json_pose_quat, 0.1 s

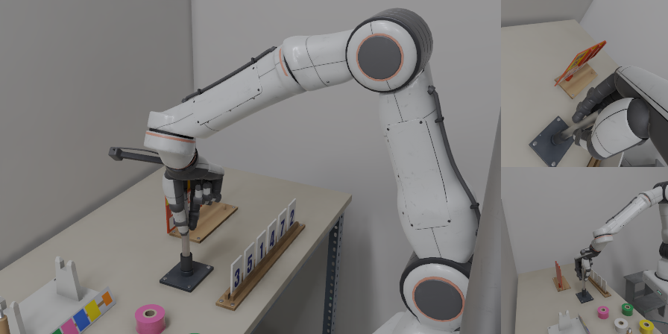R 621 43 136, 1 0 -100, 56 -83 0, 5, tips 21 52 175, 34 80 178, 9 77 177, -14 61 79, -31 59 72. Base. Camera -256 761 771, 63 -66 -41, -72 -69 1
{"arm": {"position": [0.621, 0.043, 0.136], "rotation": [0.001, 0.956, 0.292, 0.003], "gripper": 0.005, "thumb": [0.021, 0.052, 0.175], "index": [0.034, 0.080, 0.178], "middle": [0.009, 0.077, 0.177], "ring": [-0.014, 0.061, 0.079], "little": [-0.031, 0.059, 0.072]}, "base": [0.000, 0.000, 0.000]}

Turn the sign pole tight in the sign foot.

{"arm": {"position": [0.623, 0.046, 0.136], "rotation": [0.002, 0.997, 0.082, -0.003], "gripper": 0.000, "thumb": [0.026, 0.066, 0.171], "index": [0.032, 0.070, 0.175], "middle": [0.009, 0.070, 0.174]}}
